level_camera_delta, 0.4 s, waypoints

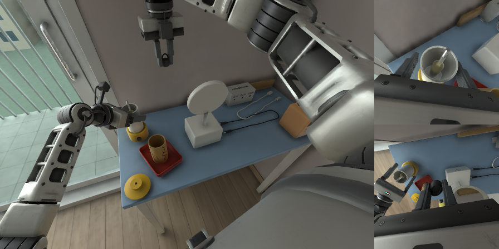R -69 222 479, 0 100 0, 91 0 41, 24. L -201 401 423, 38 62 69, 87 0 -49, 77. Base. Head -30 47. Camera 515, 0 74 68, 100 0 0

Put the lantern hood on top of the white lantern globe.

R500500500500500500476 L494484486500500500509 B500500500
